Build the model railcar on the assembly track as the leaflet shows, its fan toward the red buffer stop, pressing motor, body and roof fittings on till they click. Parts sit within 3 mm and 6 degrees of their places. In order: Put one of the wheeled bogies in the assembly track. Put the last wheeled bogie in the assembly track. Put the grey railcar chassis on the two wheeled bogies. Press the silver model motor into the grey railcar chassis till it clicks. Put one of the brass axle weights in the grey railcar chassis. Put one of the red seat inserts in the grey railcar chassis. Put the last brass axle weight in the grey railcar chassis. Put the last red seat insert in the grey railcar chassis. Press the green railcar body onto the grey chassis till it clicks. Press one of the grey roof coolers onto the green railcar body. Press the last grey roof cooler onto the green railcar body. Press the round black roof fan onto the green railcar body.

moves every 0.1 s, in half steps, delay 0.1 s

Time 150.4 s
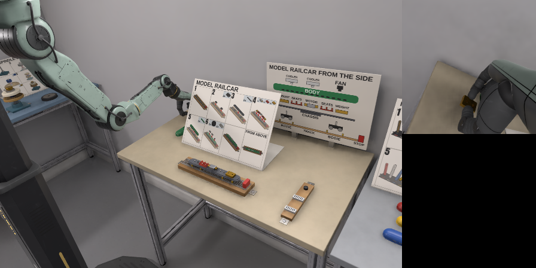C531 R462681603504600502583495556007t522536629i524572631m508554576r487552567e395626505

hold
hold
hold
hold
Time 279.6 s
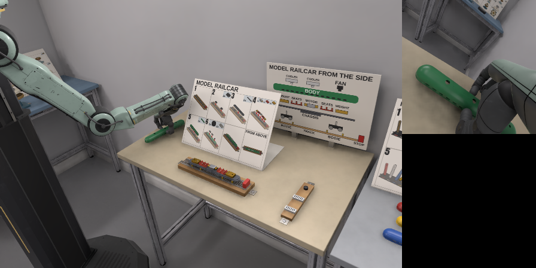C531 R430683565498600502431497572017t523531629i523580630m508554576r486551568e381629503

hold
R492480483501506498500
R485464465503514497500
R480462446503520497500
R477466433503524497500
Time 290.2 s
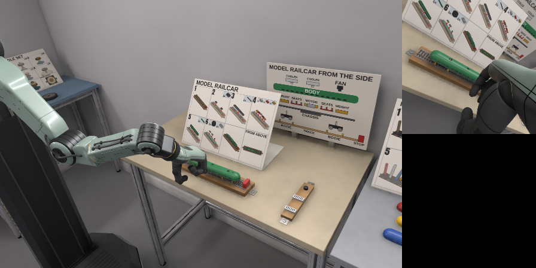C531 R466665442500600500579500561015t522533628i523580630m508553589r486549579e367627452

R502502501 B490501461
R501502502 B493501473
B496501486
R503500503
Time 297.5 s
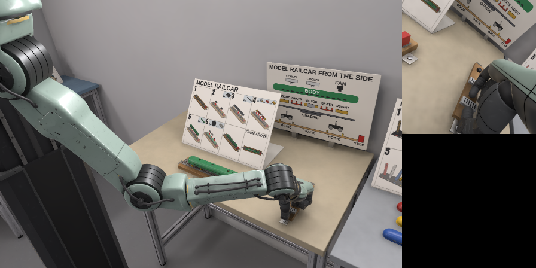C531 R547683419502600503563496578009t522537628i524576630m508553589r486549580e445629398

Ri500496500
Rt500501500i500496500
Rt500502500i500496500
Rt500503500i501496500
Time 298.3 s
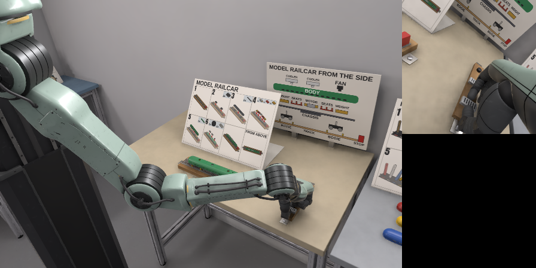C531 R547683419502600503563496578004t522538628i524570630m508553588r486549578e445629398

R500494500t501505499i501495498m500500496r500500496
R500490500m500500496r500500497
R500484500m500500496r500500497
R500482500t500505498i501495498m500500496r500501497
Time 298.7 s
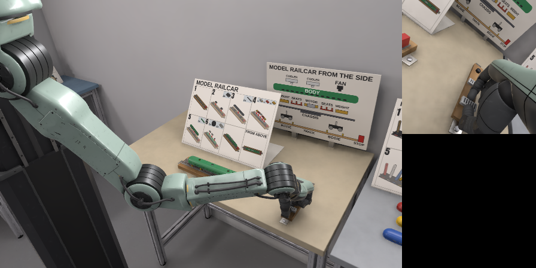C531 R547681419502600503563496578003t523539628i524569630m508553582r486549573e445629398

R500488500m500500496r500501497
Rr500501497
Rm500500497r500501497
hold
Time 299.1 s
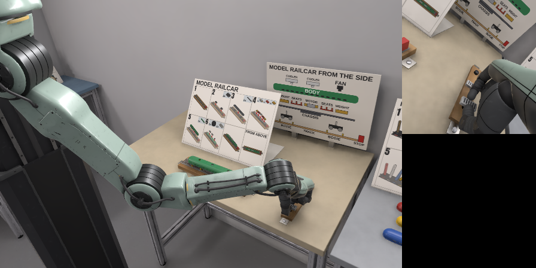C531 R547680419502600503563496578003t522539628i525569631m508553578r486550569e445629398

R498498501m500501498r500501498
R487484511
R472470525
R453464543500502500500
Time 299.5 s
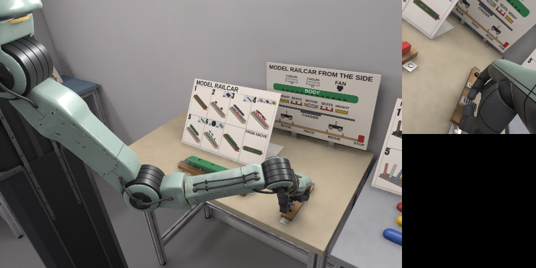C531 R544676421503600503563496578003t522539628i525569631m508554576r486551568e442631399

R436466557
R428468565
R425472568
R425476568502502501500
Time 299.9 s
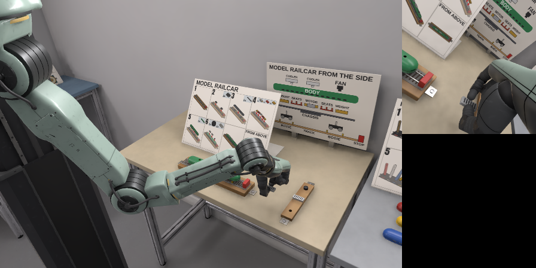C531 R529669435503600503564496577003t522539628i525569631m508554576r486551567e430637404

R425478568
R424480570499502502500
R425484568
R425486568
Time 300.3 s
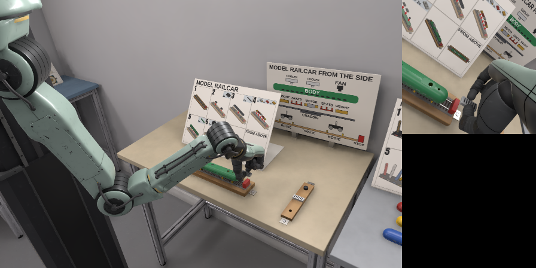C531 R512664450503600502565496576003t522539628i525569631m508554576r486551567e417642407

R424488570
R424492570501502502500
R422496569
R422498569
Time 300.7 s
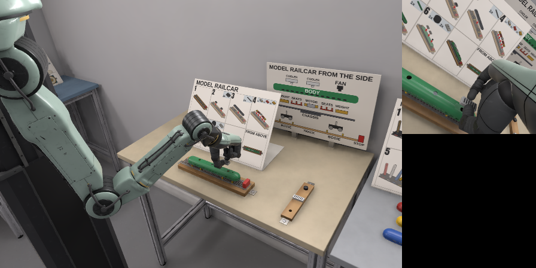C531 R495663465503600502566496575003t522539628i525569631m508554576r486551567e406644408

R425502568502500501500
R432508562502502501500
R442514552
R459520536
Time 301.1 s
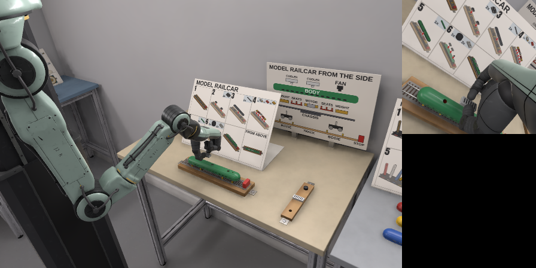C531 R480664479503600502567496574003t522539628i525569631m508554576r486551567e398645407

R477522521
R491516508
R498506501
hold
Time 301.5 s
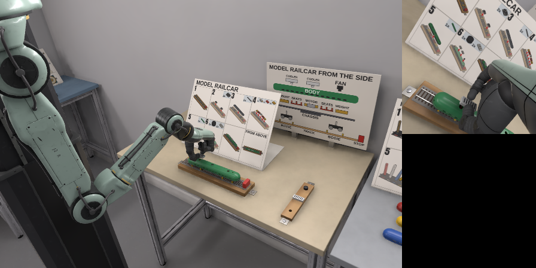C531 R477667482503600503567496574003t522539628i525569631m508554576r486551567e396645406

hold
R495504503
R493508504
R495510503
R498510499
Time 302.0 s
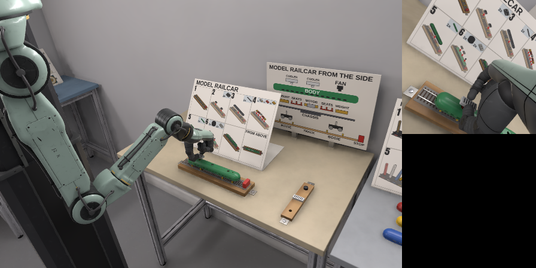C531 R476668482503600503567496574003t522539628i525569631m508554576r486551567e395645405

R500510500
R500510500
R500508500
hold
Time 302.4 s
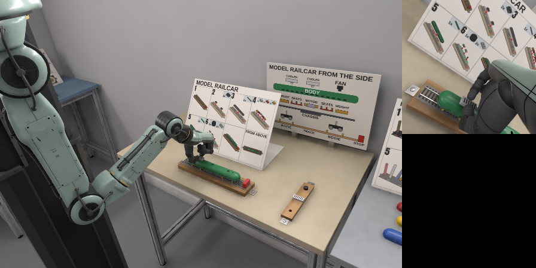C531 R476671482503600503567496574003t522539628i525569631m508554576r486551567e394645405

R500502500
hold
hold
R500504500
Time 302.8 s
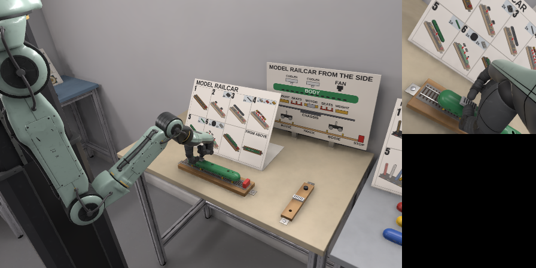C531 R476671482503600503567496574003t522539628i525569631m508554576r486551567e394645405

R499506498
R499506498
R500506500
hold
R499506498
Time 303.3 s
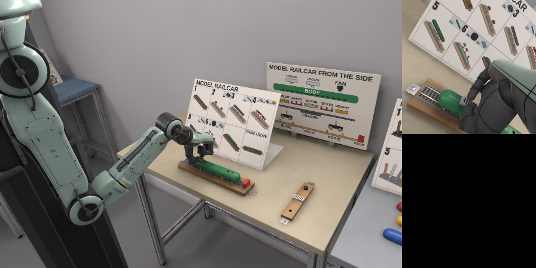C531 R476671482503600503567496574003t522539628i525569630m508554576r486551567e394645405

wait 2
R500502500
R500500500
R500496500
R500494500
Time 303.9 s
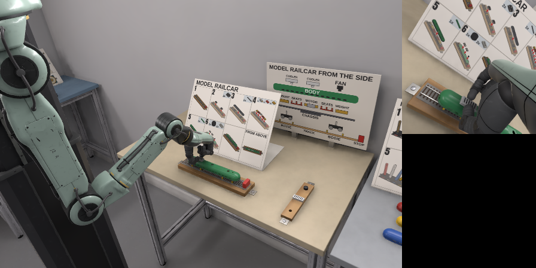C531 R476671482503600503567496574003t522539628i525570630m508554576r486551567e394645405

R500494500
Rt502506498r500501500
hold
hold
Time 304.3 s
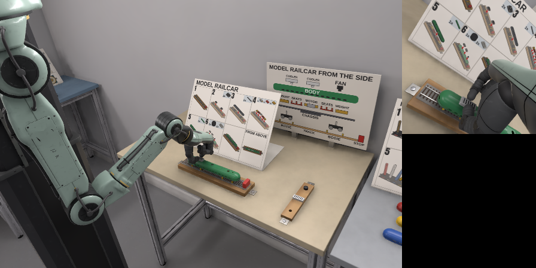C531 R476671482503600503567496574003t522540629i525569631m508554576r486552567e394645405

Rt500503499i500497499
Rt499500500i500499500r500499500
Rt500499500i500501500
R499498498
Rt500498500i500502500
R500500500t500496500i499505500m500499504r500499503
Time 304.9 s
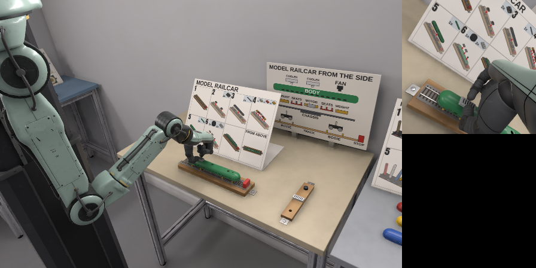C531 R476670482503600503567496574005t522539629i524571631m508554576r486551567e394645405

Ri499506500m500499506r500498505
Rt500499500m500499508r500498507
R501498498m500500507r500499507
R509482492t500497500i499504499m500500506r500499506
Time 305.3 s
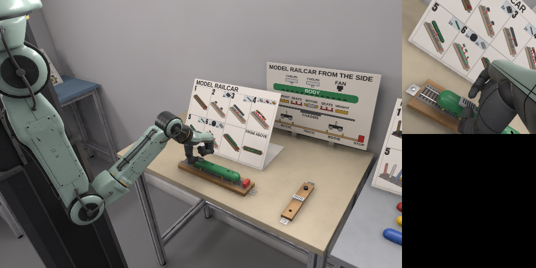C531 R476670482503600503567496574009t522536629i524576631m508553585r486549575e394645405

R523466486m500500504r500500504
R550466471
R574476452i500501500m500500501r500500501
R585486443500498500500m500500501r500500501
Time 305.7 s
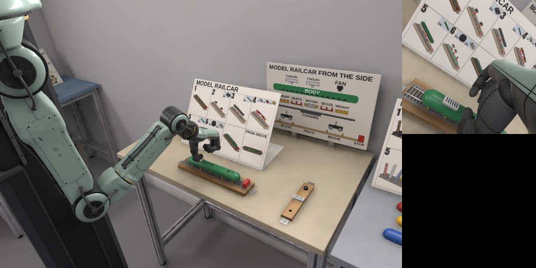C531 R486664475503600503567496574014t522533629i523580630m508553589r486549579e401644408

R587490442
R587494444498498499500
R587496444
R587500442
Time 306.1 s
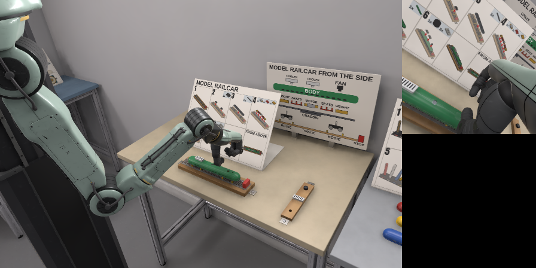C531 R505662463502600503566496575014t522533629i523580630m508552589r486549580e414642410

R587502442498498499500
R587506442
R587508444
R587512444501500498500
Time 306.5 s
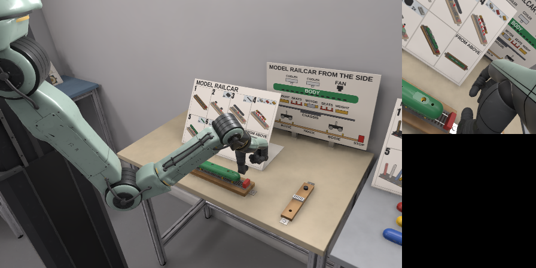C531 R525664450502600503565497576014t522533629i523580630m508552589r486549580e429638409

R587514444
R585518443501498498500
R584520445
R576522451
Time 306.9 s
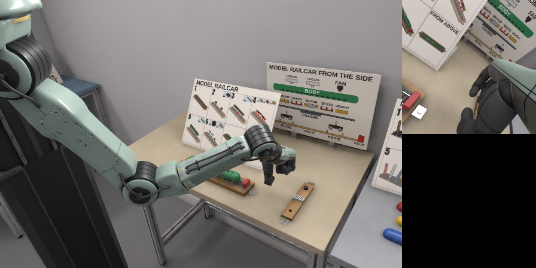C531 R544668437502600504564496577014t522533629i523580630m508552589r486549580e444630405

R564524458499500498500
R544528471
R526526482
R510516493
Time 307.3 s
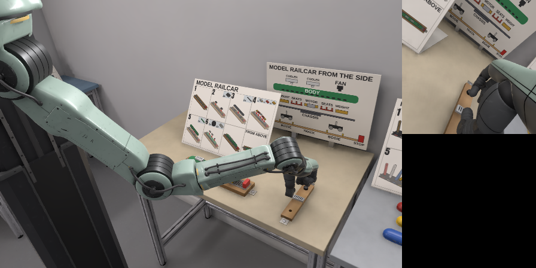C531 R555673430502600503563496577014t522533629i523580630m508552589r486549580e452624402

hold
hold
hold
hold
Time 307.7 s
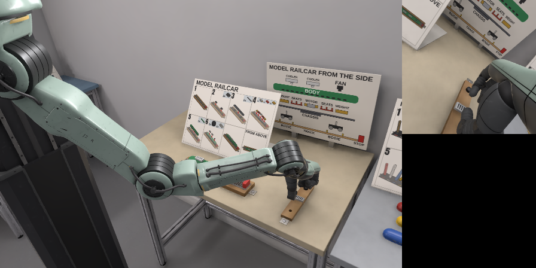C531 R555674430503600503563496577014t522533629i523580630m508552589r486549580e452625402

R506514502500498500500
R512528503
R508534502
R502532501
